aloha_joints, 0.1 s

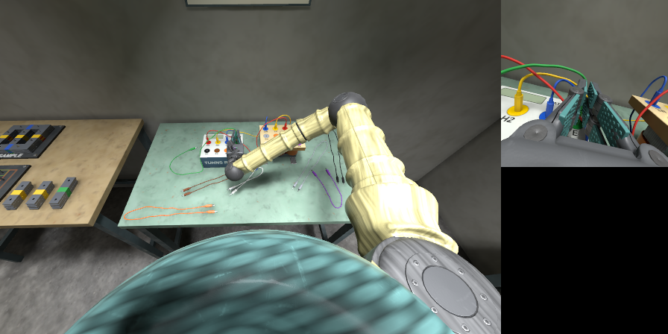R joints 83 31 54 107 -14 97 127, 817 -144 147, 97 -26 -1, -26 -97 -2, 5. Torso joints 789. Base. Head -16 53. Camera 118 -21 809, 58 -17 -80, -28 -96 0
[1.446, 0.539, 0.941, 1.864, -0.250, 1.700, 2.212, 0.05, 0.789, 0.000, 0.000, 0.000, -0.279, 0.924]

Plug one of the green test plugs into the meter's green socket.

[1.439, 0.538, 0.943, 1.859, -0.235, 1.681, 2.214, 0.00, 0.788, 0.000, 0.000, 0.000, -0.278, 0.924]
